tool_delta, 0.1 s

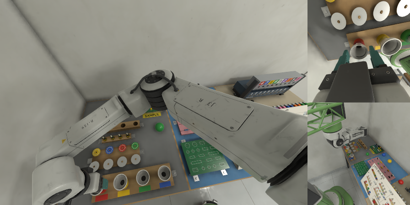R -223 532 22, 0 100 -1, 99 0 16, 63. Base. Camera 616, 0 77 64, 100 0 0

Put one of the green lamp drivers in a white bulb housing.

R516500478500500500500
